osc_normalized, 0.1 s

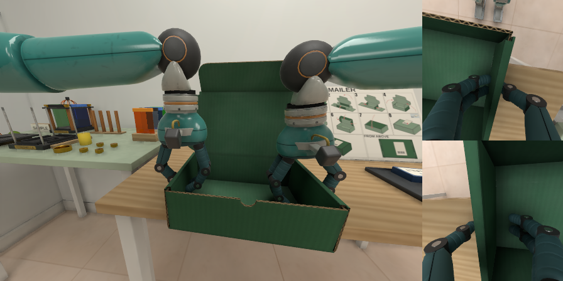R 452 -141 805, 2 -15 -99, 1 99 -15, 55, tips 0 -36 145, 12 36 146, -12 36 146. L 439 95 822, 0 0 -100, -9 100 0, 7, tips 0 13 143, 12 -10 143, -12 -12 145. Base. Head 7 16. Camera 191 12 987, 96 12 -27, 12 -99 0

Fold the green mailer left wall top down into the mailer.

[0.000, 0.000, 0.000, 0.000, 0.000, 0.000, -0.09, 0.000, 0.000, 0.000, 0.000, 0.000, 0.000, 0.000, 0.000, 0.000, 0.000, 0.000, 0.000, 0.000, 0.000, 0.000, 1.00, 0.000, -0.013, -0.005, 0.000, 0.010, -0.001, 0.000, 0.008, 0.001, 0.000, 0.000, 0.000, 0.000, 0.000]
